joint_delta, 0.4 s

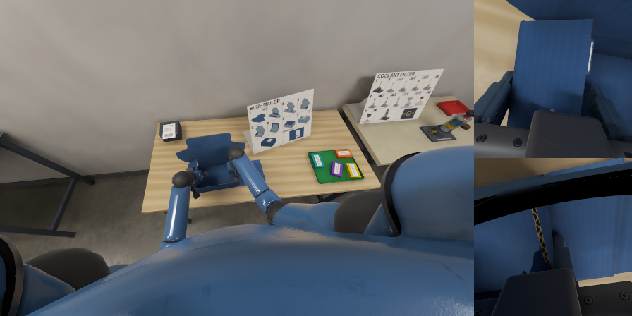R joints -20 9 83 0 -92 19, 468 -76 15, 0 0 -100, 0 -100 0, 6. L joints -11 -10 108 1 -70 10, 475 139 69, 47 -10 -87, -4 -99 10, 94. Torso joints 752. Base. Head -10 60. Camera 94 -12 861, 49 -9 -87, -18 -98 0

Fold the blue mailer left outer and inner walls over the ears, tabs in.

R500503480501515501494 L679560466817338403500 B500500500 E501500
